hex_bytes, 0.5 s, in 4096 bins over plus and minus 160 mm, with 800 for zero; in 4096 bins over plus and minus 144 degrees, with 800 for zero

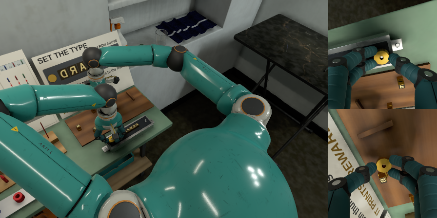R -191 731 626, 0 100 -1, 39 -1 -92, 18, tips 0 -17 146, 12 19 147, -12 16 146. L -123 729 457, 0 100 1, -92 1 -39, 17, tips 0 18 146, 12 -16 147, -12 -16 147. Base. Camera 1540, 8 76 64, 99 -10 0

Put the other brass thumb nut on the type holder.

B38B106D88018025A9F93800800800800800800800800800800800800800800800FB4800800800800800800800800800800800800
